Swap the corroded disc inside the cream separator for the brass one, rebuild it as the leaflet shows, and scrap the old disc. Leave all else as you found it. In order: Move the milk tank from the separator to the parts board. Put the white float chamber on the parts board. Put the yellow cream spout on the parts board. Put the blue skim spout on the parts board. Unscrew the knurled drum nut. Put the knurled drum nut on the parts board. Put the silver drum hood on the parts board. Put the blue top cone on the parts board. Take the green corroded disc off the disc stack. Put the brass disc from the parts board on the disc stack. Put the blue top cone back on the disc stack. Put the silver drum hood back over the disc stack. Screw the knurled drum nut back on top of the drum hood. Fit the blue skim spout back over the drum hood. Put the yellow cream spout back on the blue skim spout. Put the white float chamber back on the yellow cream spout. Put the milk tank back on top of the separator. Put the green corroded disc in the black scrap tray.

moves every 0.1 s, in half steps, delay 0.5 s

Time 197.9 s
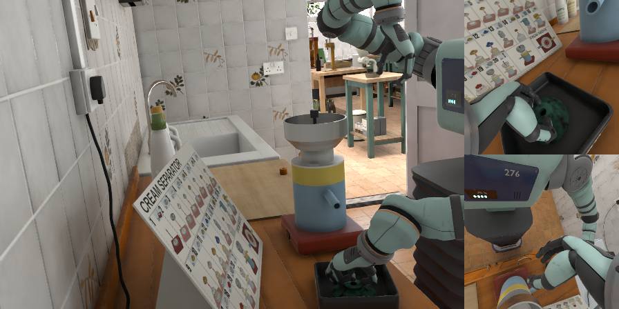C514 R585530514469586541555551434034t513516605i521563605m505562605e570495580 L547623454518593532595493469018t514482591i514441592m505462553e630568411

L501446504m500502506
L503436501t500501500m500501506
L505430502m500500505
L510424505
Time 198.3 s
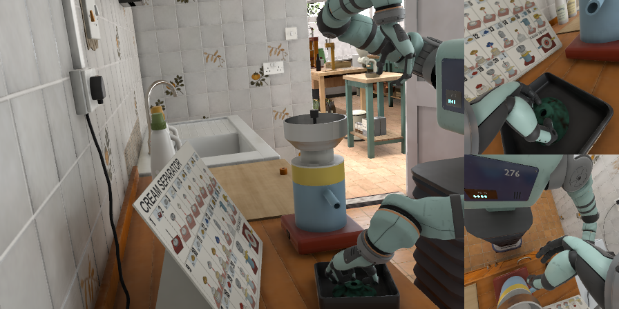C514 R585530514469586541555551434034t513516605i521563605m505562605e570495580 L547622454518593532595493469021t514484591i514439592m505462553e630567411

L524418506m500500503
L537416507
L543420507
L546426508
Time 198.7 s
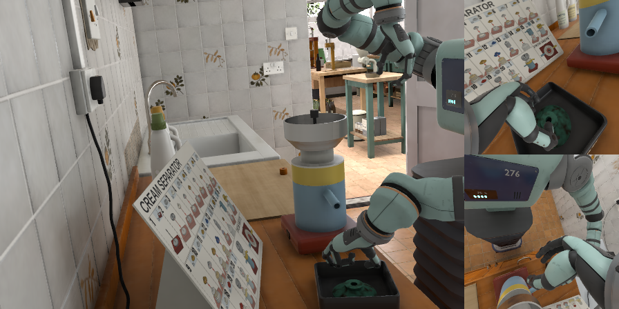C514 R585530514469586541555551434034t513516605i521563605m505562605e570495580 L548612454517593532595493469028t512489591i513433592m505464558e630562408

L537442507
L524460506
L510478505502500499500
hold
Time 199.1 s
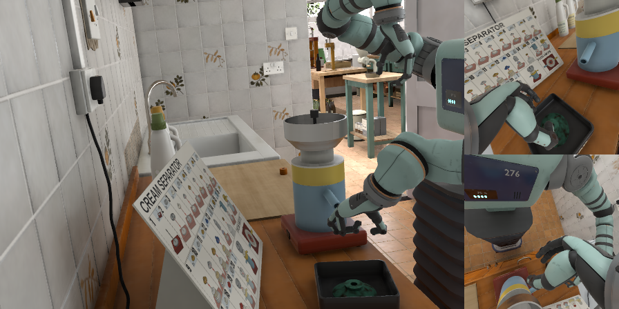C514 R585530514469586541555551434034t513516605i521563605m505562605e570495580 L552595455517593532595493470028t513489591i513433592m505464562e633551403

L503498501
hold
hold
hold
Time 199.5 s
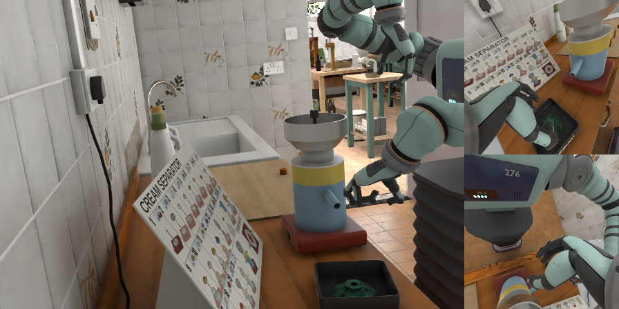C514 R586530514469586541555551434034t513516605i521563605m505562605e570495580 L560583456517593532595493469028t513489591i513433592m505464562e639541400

hold
hold
hold
hold
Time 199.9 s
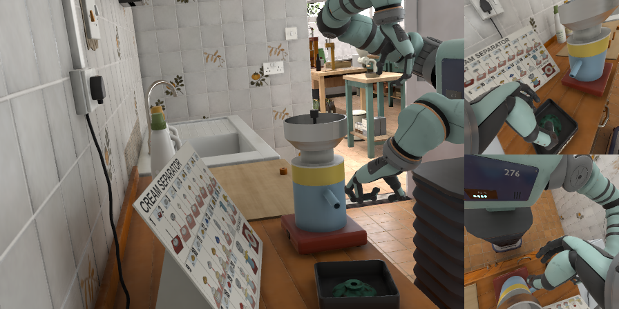C514 R585530514469586541555551434034t513516605i521563605m505562605e570495580 L560582456517593532595493469028t513489591i513433592m505464562e639541400

hold
hold
hold
hold
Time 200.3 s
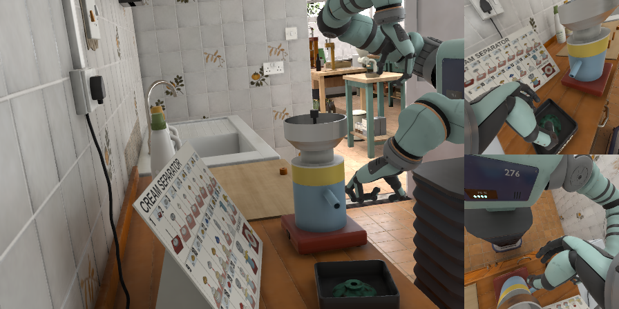C514 R585530514469586541555551434034t513516605i521563605m505562605e570495580 L560582456517593532595493469028t513489591i513433592m505464562e639541400

hold
hold
hold
hold
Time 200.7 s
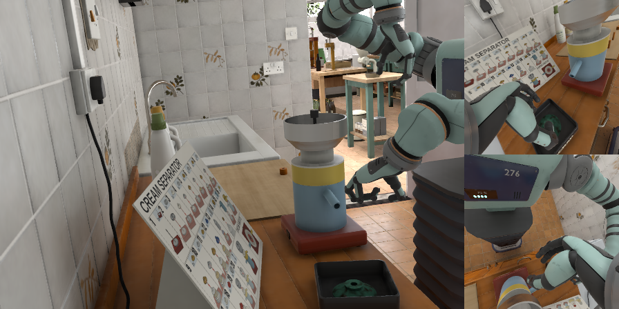C514 R585530514469586541555551434034t513516605i521563605m505562605e570495580 L560582456517593532595493469028t513489591i513433592m505464562e639541400

done
